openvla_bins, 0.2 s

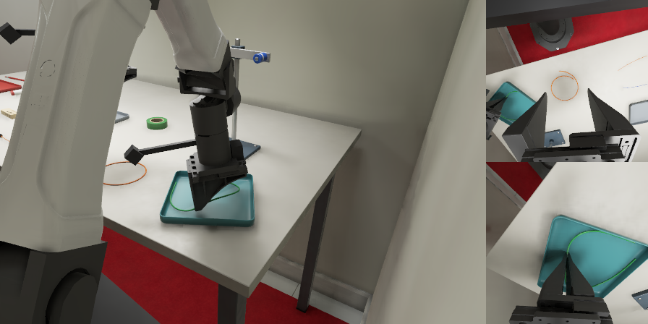R -84 80 611, 8 88 48, -21 -45 87, 2. L -315 -108 621, -10 90 43, -77 -34 53, 75. Camera 373, 5 -89 -46

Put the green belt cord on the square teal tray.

128 128 128 128 128 129 0 128 128 128 128 128 128 255
